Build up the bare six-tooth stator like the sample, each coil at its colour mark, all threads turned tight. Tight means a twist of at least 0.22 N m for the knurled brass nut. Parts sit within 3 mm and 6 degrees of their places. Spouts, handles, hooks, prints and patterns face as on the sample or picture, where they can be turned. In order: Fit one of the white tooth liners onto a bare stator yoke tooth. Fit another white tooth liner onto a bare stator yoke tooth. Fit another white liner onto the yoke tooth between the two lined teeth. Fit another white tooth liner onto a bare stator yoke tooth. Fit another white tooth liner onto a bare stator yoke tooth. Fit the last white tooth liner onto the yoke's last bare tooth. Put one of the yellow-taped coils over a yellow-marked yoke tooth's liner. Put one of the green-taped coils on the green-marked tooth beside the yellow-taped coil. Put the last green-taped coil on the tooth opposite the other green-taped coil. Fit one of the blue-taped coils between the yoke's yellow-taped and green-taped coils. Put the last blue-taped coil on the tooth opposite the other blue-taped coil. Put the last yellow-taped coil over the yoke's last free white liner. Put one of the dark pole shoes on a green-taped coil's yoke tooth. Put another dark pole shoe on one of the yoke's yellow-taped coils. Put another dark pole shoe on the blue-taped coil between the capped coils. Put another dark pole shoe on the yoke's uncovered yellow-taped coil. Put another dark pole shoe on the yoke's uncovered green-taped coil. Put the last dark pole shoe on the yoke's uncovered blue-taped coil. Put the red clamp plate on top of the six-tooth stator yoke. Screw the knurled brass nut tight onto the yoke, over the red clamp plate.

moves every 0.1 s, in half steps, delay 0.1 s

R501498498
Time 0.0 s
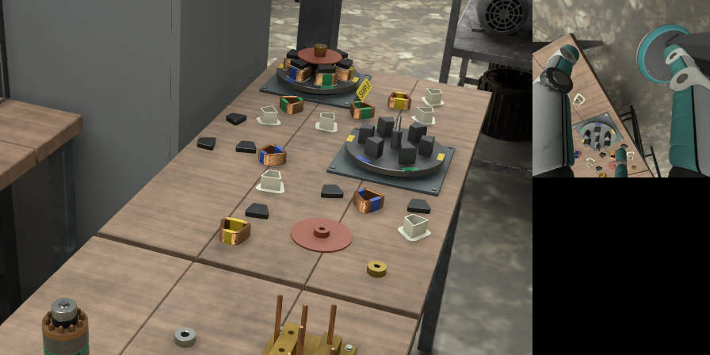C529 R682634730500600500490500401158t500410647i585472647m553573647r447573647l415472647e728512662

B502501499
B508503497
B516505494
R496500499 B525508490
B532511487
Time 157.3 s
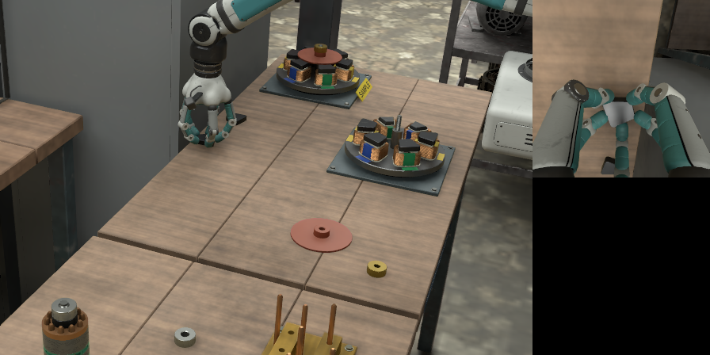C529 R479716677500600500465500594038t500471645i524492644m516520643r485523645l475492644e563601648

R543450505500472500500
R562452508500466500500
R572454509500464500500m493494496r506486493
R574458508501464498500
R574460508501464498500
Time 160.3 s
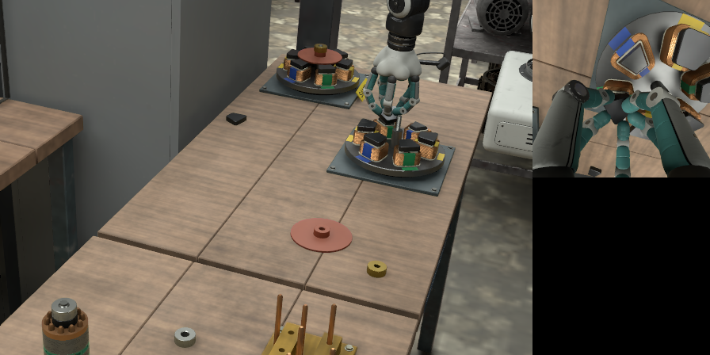C529 R581698688499600503420501440030t500472644i514495640m510513640r488522645l478493644e612545653

R500496503493506496500
R500494506482512493500
R499494507480514493500
R498494506480514493500
R498492506480514493500
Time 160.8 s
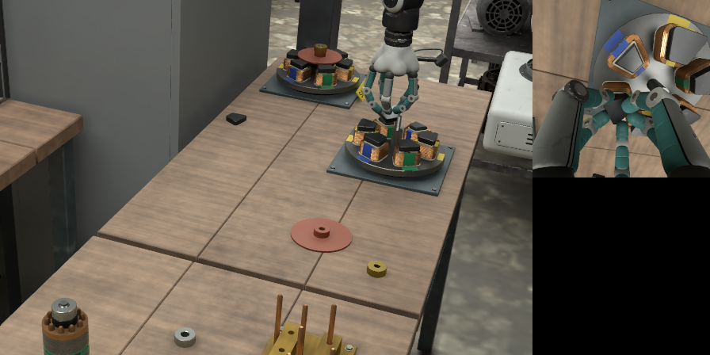C529 R581698689503600493416498446031t500472645i514495640m510513640r486522645l477493644e612546656

R500494506481512494500
R500500503490508497500
R502508501
R503512500
R503512500
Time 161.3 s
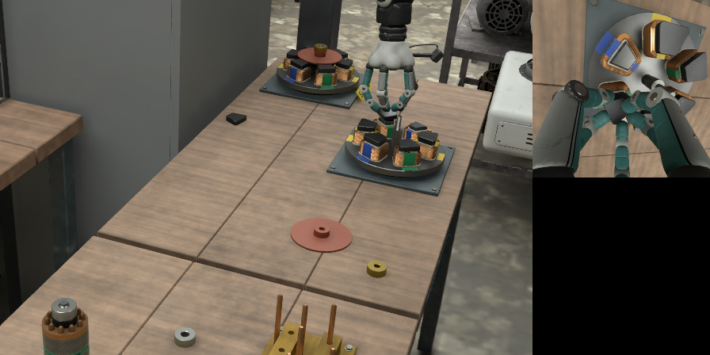C529 R580698690506598480411496454031t500472645i514495640m510513640r486522645l477493644e610550661

R503512500
R504510501
R504506501500500500500
hold
hold
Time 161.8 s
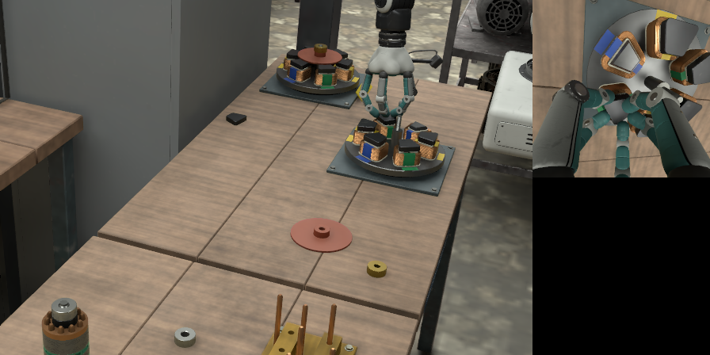C529 R580701690506598480411496454031t500472644i514495640m510513640r487522645l477493643e609551663

Rt501506497r504490495l506501498
Rt500502499r500496498l502500499
R506498500t500499500r499500500l499500500
Ri501500500m501501500r499500500
Rt500498500r499500500l499499500
R501496498i502499500m501502500r499500500l499499500
R501478498t500497500i504499500m502503500r497502500l497499500
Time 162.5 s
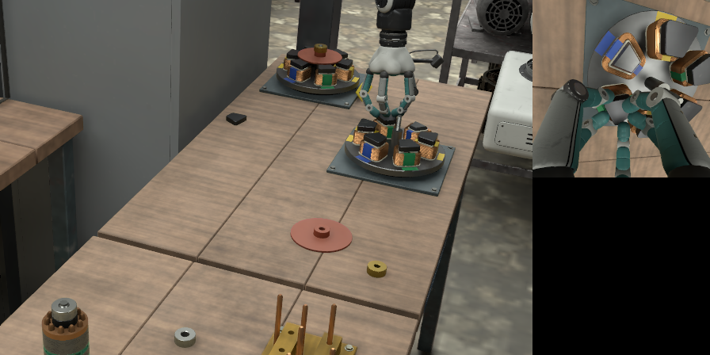C529 R581701690506598480411496454033t500471644i515495640m510514640r487524645l476493644e609551663

R500458500r497503500l497499500
R490448502501508498500t500497501i511496504m506508504r496504501l495498501
R475450505504516498500t500497501i513496505m507510505r496503501l494498502
R450462512505522497500t500497501i512496505m507510505r496502501l494498502
R428474520505526497500t500497501i508497503m505507503r497501501
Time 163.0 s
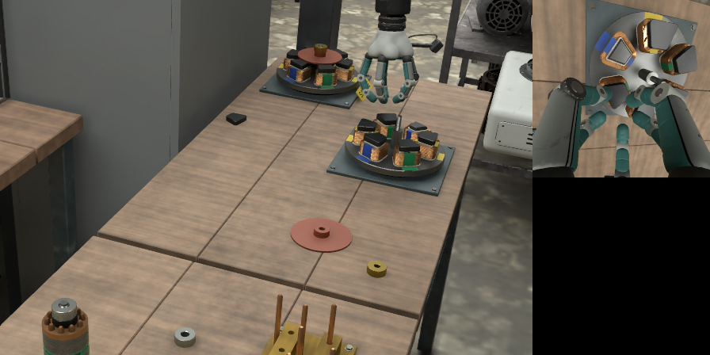C529 R578691691506598481409497459045t500467645i525492643m515521643r483527645l471491644e612546657

R415488522505526497500t500498501i505498502m503504502r498501501l497499501
R410496523507526498500
R410506523508528499500i502499501
R410514523508528499500
R408520524506528500500m501501500
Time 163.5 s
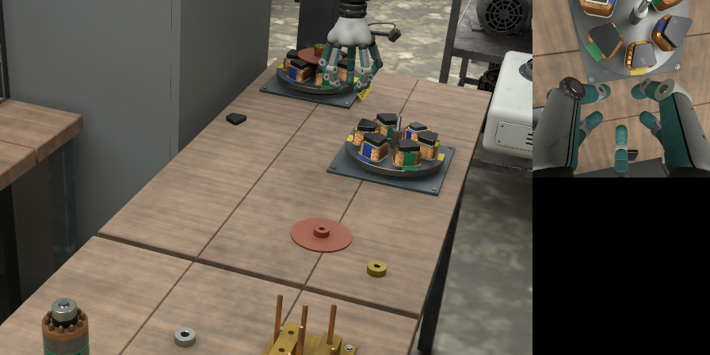C529 R554688697505599486401502484054t500464646i533489646m520528646r480529646l466489646e603552658

R408526524506528500500
R410530523507528501500
R410534523507528501500
R410536523507528501500
R410536526507528501500
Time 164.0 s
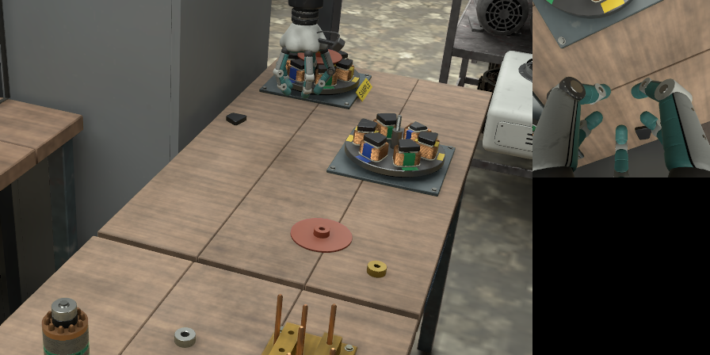C529 R528696704503600491401504511055t500464646i534489646m521529646r480529646l466489646e588567662

R408534524509528502500
R411534524509528502500
R415532522507528504500
R422528520506528502500
R443522514506524502500
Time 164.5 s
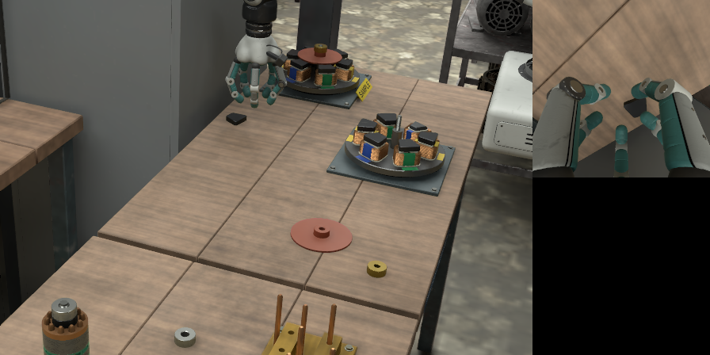C529 R503706711501600497407503537055t500464646i534489646m521529646r480529646l466489646e575589665

R467516508505518504500
R486506504503510503500
hold
hold
hold
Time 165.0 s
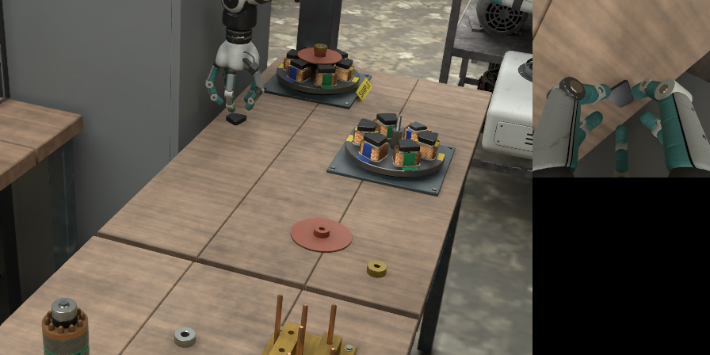C529 R494710713500600500414500550055t500464646i534489646m521529646r480529646l466489646e571601665

hold
R503512500
R503526500
R501532498
R501530498t500501500i499501500m499499500r500499500l501500500
R501524498t500500501m500499500l500500501
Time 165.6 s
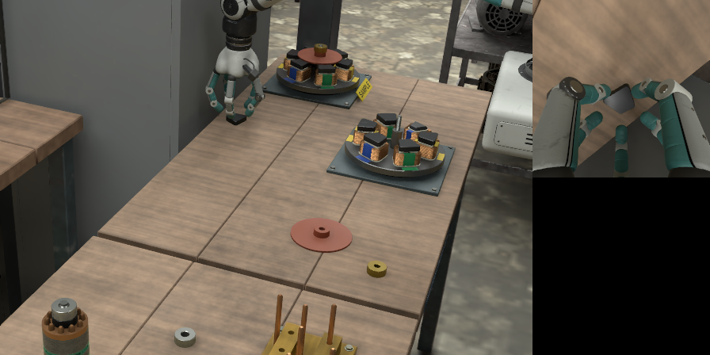C529 R494715713500600500413500550055t500464646i534489646m521529646r480529646l466489646e570604665

R503516500t500504499i494502498m497495498r503495498l505502498
R503508500t500501500i499500500m500499500r500499500l501500500
Rt500501500l501500500
Rt500504499i495501499m497496499r503496499l505502499
Rt500509497i489504496m493491496r507491496l512504496
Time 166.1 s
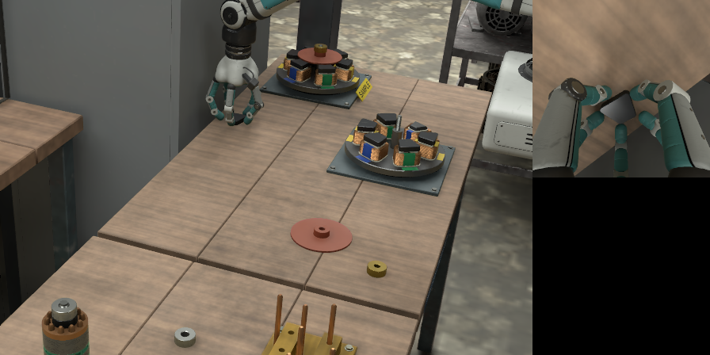C529 R494719713500600500413500550051t500466646i531490646m520527646r480526646l468490646e570608665

R503496500t500513495i483506493m489486493r511486493l517506493
R503484500
R503468500t500509497i486503494l514503494
R512456495500492500500m494492496
R528450492500484500500
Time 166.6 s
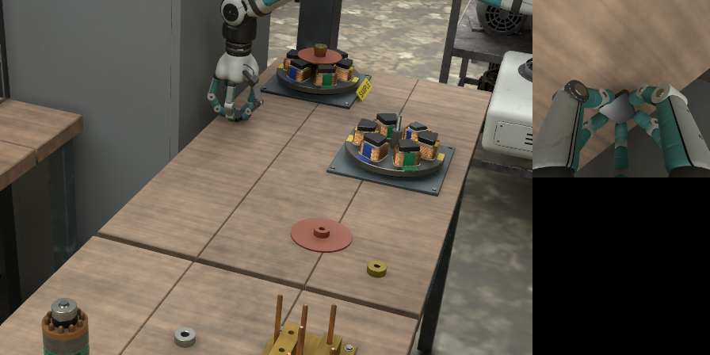C529 R494716713500600500413500550036t500472645i526493644m515520643r485520643l474493644e570605665

R551446486500476500500t500509496i486501494
R572446480500472500500l513501495
R583446476500470500500
R587448475501470498500
R591450473500470497500
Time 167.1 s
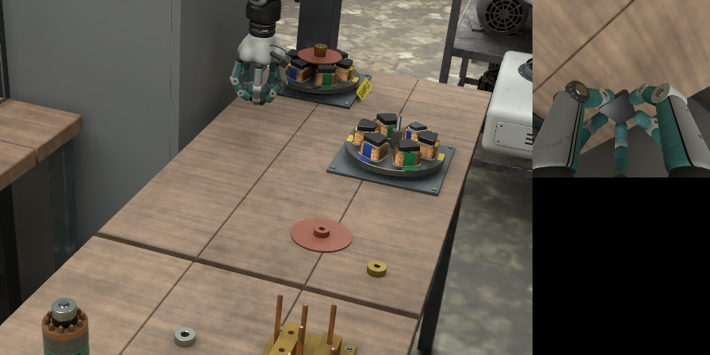C529 R509703709499600501404499529036t500472645i526493644m515520643r485520643l474493645e578580663

R591452473500470497500
R590456474500470497500t500510496i486500495m494493497r506492496l514501494
R590458474500470497500
R590462474500470497500
R590468474500470497500
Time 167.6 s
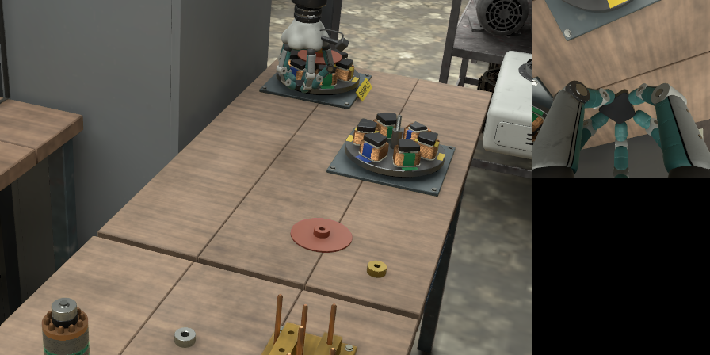C529 R533690702500600501400500501036t500472645i526493645m515520644r485520644l474493645e593558656

R590474474498470499500
R590478474498470499500
R590486474500470497500t500510495i485500493m494493496l514500494
R589494473500470497500
R589502473500470497500
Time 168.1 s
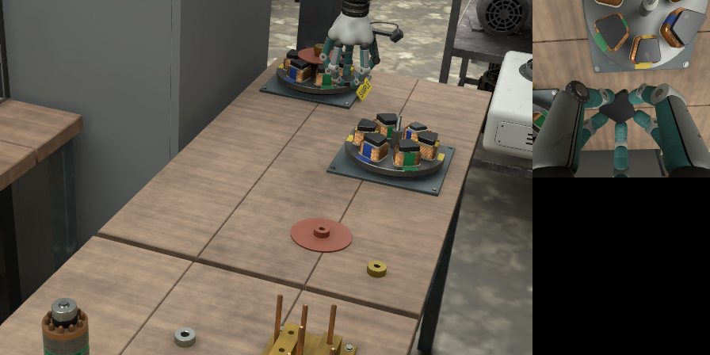C529 R558684694501600501404501472035t500472645i526493645m515520644r485520644l474493645e609545650

R589510476500470497500
R589520476500470497500
R589528476501470498500
R586538476500472500500
R578544477498472499500
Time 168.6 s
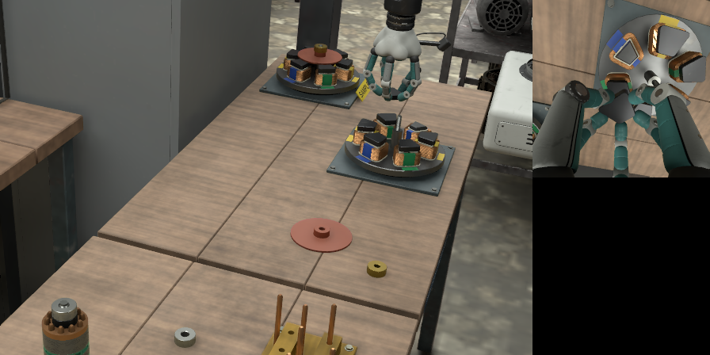C529 R582688688502600502416503445035t500472645i526493645m515520644r485520644l474492645e618540646

R557542483500474497500
R535534490501480498500t500511495i485499493m494494496r505493497l515499494
R515520495501490498500
R505506497
hold
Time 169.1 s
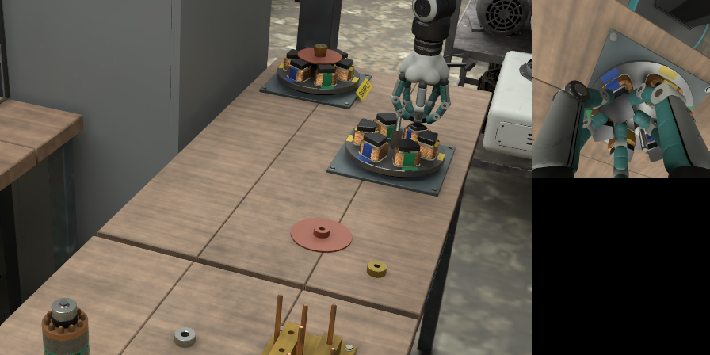C529 R596698684502600502429503430035t500472645i526493645m515520644r485520644l474492645e618542652

hold
R502502501499504502500
R502508501499506502500
R503512500
R503514500500502500500i485498494m495494497r506494496
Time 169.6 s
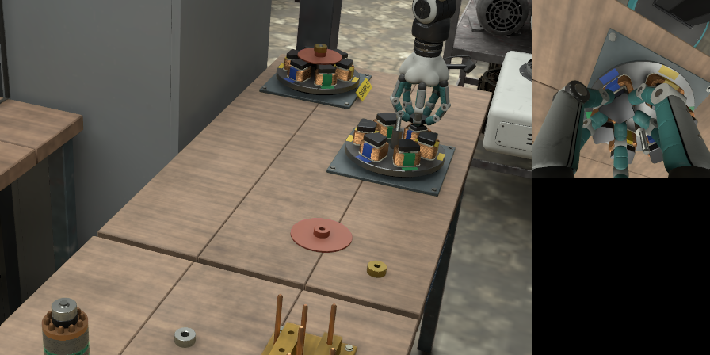C529 R596700684502600502427503431035t500472645i526493645m514520644r485520644l474492645e618542653

R503514500
R501512498
hold
hold
Rt500509496i489500495m497496498r504496498l512500495
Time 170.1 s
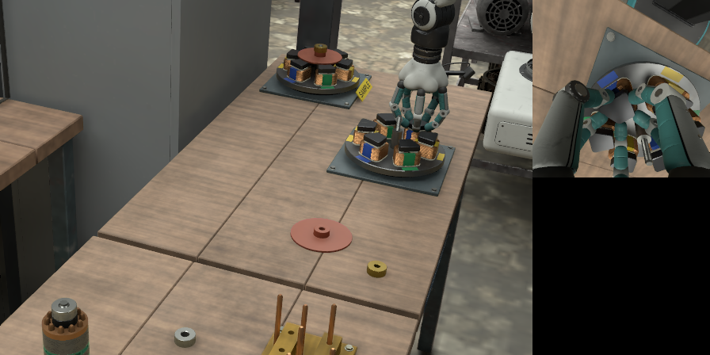C529 R596703684502600502427503432036t500472645i526493645m515520644r485520644l474492645e616544655

R503498500t500503499i496499499m499499500r501498500l504500499
Rt500499500i500499500m500501500r500501500l499500500
Ri500499500
Rt500499500i501499500m500501500r500501500l500499500
R500494500t500499500m501501500r500501500l500499500
R500470500t500497500i503499500m502502500r498502500l498498500
R501442498t500499501i502498501m502503502r499502502l498498501
R495426490500502500500t500499501i501499501m502503502r499502502l499499501
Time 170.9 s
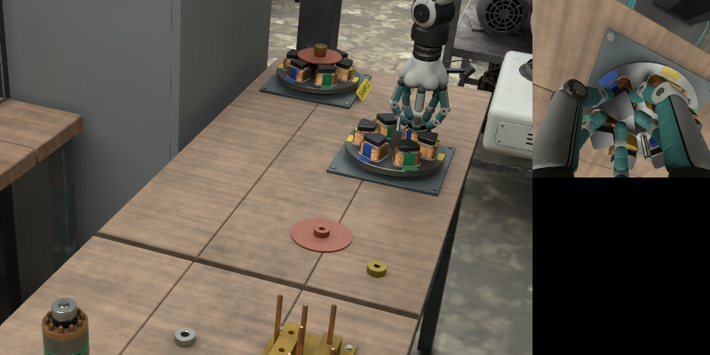C529 R595700684502600502427503432041t500469645i528492645m516522644r484522645l472491646e618543653

R483424480t500504499i493502498m497496499r503496499l507502498
R466434463500504500500t500500501i500500501m500501501r500500501l500500501
R452450446499506502500t500500501i500499500m500501500r501500500l500501500
R442464435499506502500t500504499i495501498m497496498r504495498l505502498
R439476430499506502500t500501500i500500501m500500501r499501501l500500501
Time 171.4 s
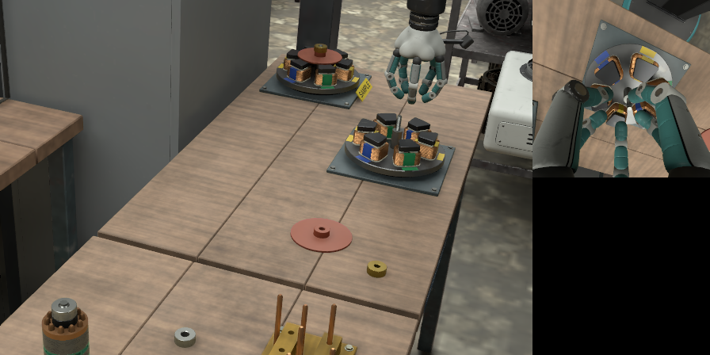C529 R588682676502600502425503434042t500469647i528491646m517523646r484522646l472491646e627534635

R440490425t500503499i497501499m499498500r501498499l503501499
R442500427499504502500t500499501i503499502m502502502r497503502l497499502
R443510425497506500500r498502501
R446518422497506500500l498499501
R448526422497506503500i501500500
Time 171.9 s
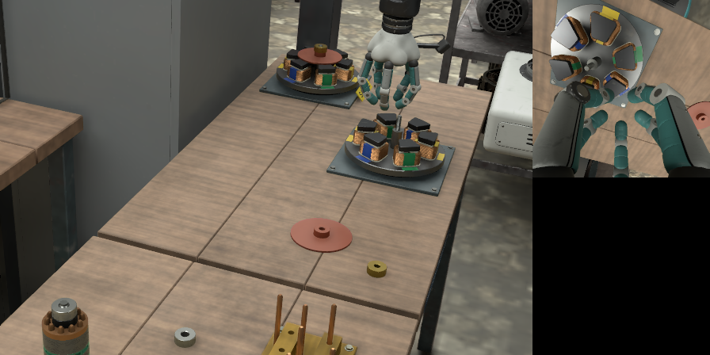C529 R572680655502600502422503438040t500471647i527491646m516523646r484522646l473491647e624534628

R450532420497506503500r500501500
R453538420
R454542419499504502500
R456544415499506502500
R459546415497506503500
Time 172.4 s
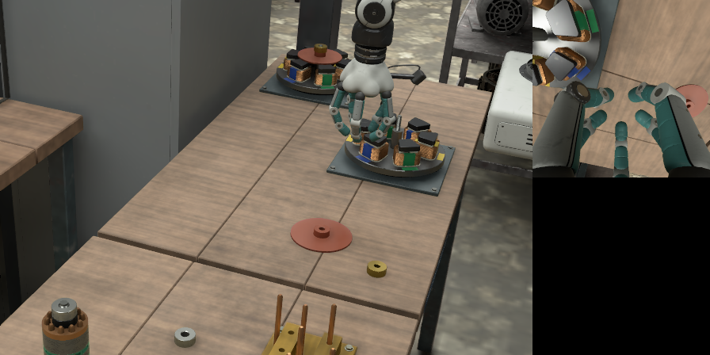C529 R558689633501600502419502442041t500471647i527491647m517523647r483523647l472491647e609538624

R462548415497506503500
R463546414497506503500
R466544413497506500500
R471542414497504500500
R475538415499504502500
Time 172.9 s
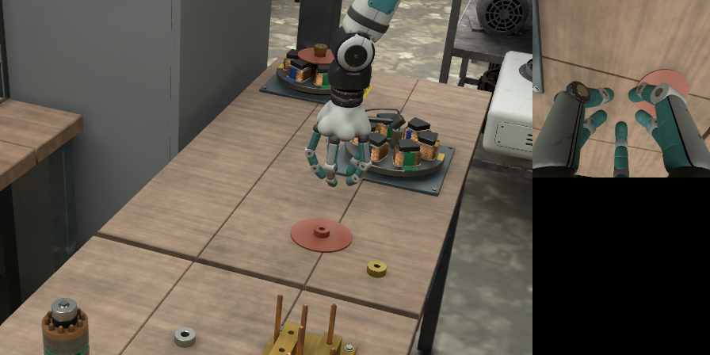C529 R547701609501600501415501447041t500471647i528491647m517523647r483523647l472491647e593548613

R480534422497506503500
R486526443
R492518467499504502500
R498508487
R501502498
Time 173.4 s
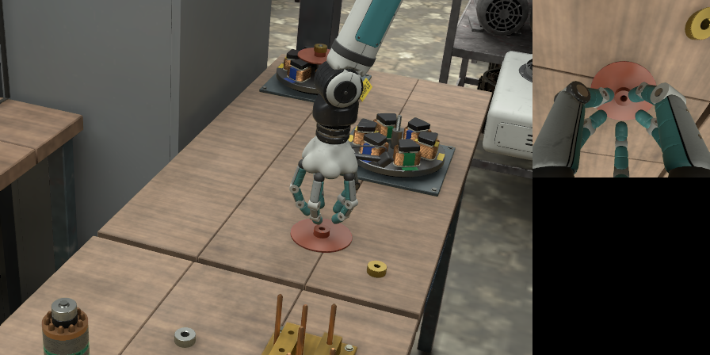C529 R541710591500600501413500450041t500471647i528491647m517523647r483523647l472491647e585555603

hold
hold
R502510501
R502522501
R502528501
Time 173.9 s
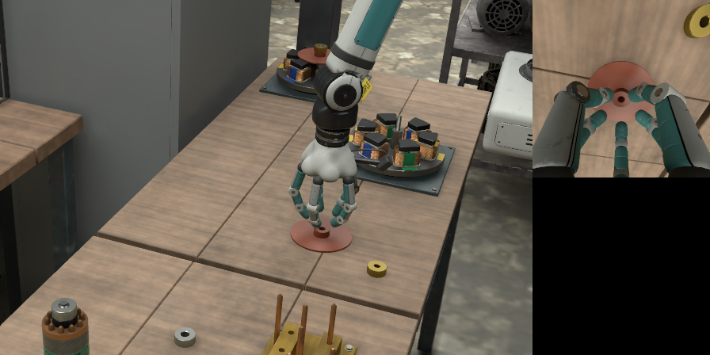C529 R541711590500600500413500451041t500471647i528491647m517523647r483523647l472491647e584556602

R504526501t500502500i499501500m499498500r501498500l502501500
R504520501t500502499i498501499m499498499r501498499l502501499
R504514501t500506498i492502497m495493497r505493497l508503497
Rt500503500i498500500m499499500r501498500l502501500
R502500501t500502499i497501499m498497499r502497499l504501499
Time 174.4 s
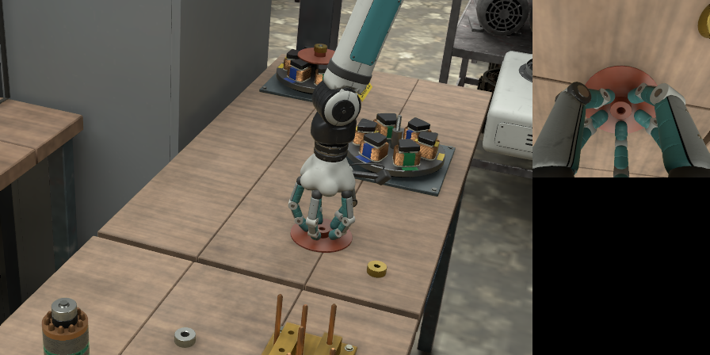C529 R541718590500600500413500451036t500473646i525492646m515521646r485521646l475492646e580561601

Rt500506498i493503497m495493497r505493497l508502497
Rt500501501i500500501m499500501r501500501l501500501
Rt500502502i499500502r501499502l497499502
Rt500500499i498500499m498498499r501499499l503501499
Rt500506496i491503495m494491495r506492495l510503495
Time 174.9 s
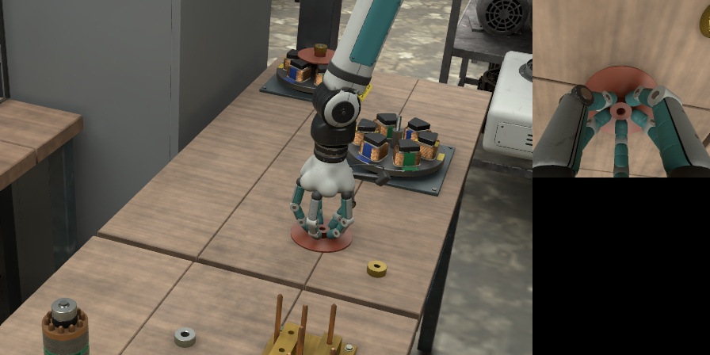C529 R541718590500600500413500451029t500477647i522493646m513518646r487518646l478493646e580561601

Rt500510494i486505491m491487491r509488491l516505491
R502496501t500509495i488504493
R502484501t500508496m492490493r507490493l513504493
R505468504r506490494
R510458513i489505494
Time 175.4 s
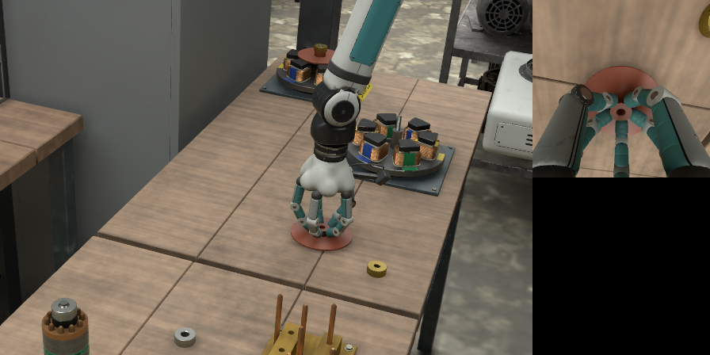C529 R541717590500600500413500450024t500479645i520493644m512515644r489516644l481494644e581560601

R516452527498502499500
R527448549498506499500
R537450571500506500500
R544452585500506500500
R547452590500506500500
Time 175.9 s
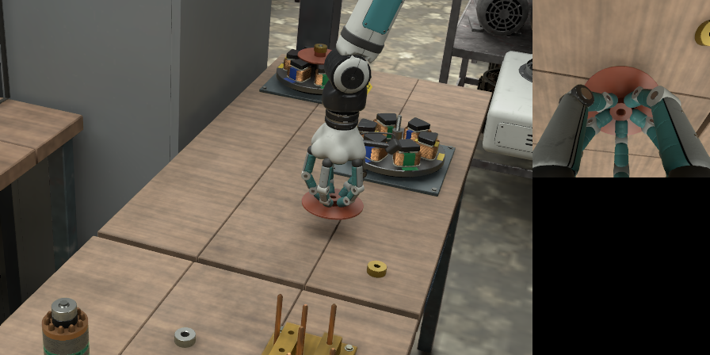C529 R547704601500600500412500453024t500479645i520493644m512515644r489516644l481494645e591550609

R550454590500506500500
R548458588503506500500
R547460590503506500500
R548464591501506498500l513503492
R548468591501506498500
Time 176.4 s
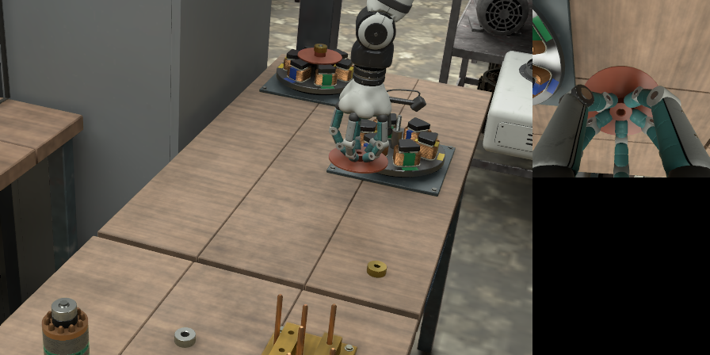C529 R559693625499600500409499458024t500479645i520493644m512515644r489516644l481494645e607539622

R546470591501506498500
R547476593501506498500
R548482591502506501500
R548486591503506500500
R547492590501506498500
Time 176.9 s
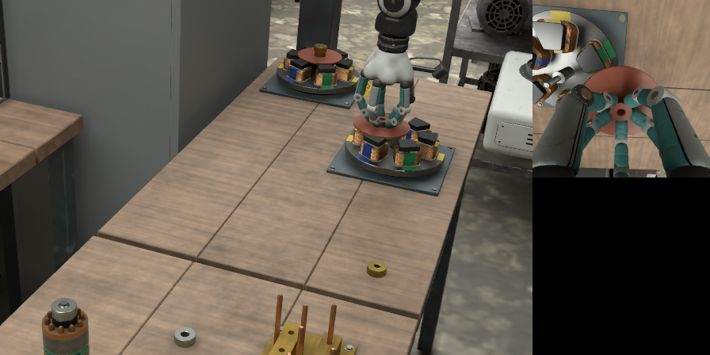C529 R572686650499600499407499464024t500479645i520493644m512515644r489516644l481494644e620535630

R544500587501506498500
R539506581501506498500
R529514559m491491493r505490494l513503493
R519518537503504500500
R509512518
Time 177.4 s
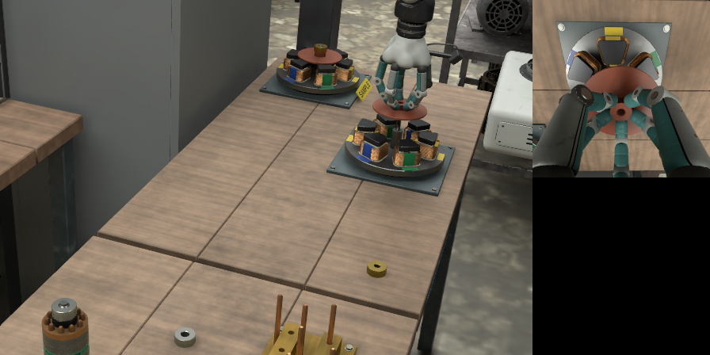C529 R583686671500600499405499468024t500479645i520493644m511516644r489516644l481493644e622536638

hold
hold
hold
hold
R500504500
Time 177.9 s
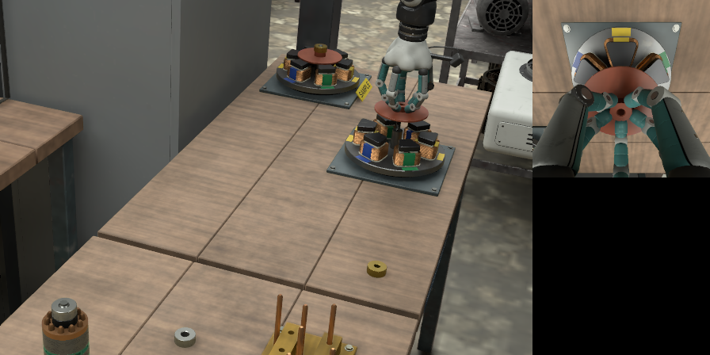C529 R584688673500600500405500469024t500479645i520493644m511516644r489515644l481493644e621537640

R500508500
R500512500498500499500
R503514500
R503518500
R503520500m492490493r506491495
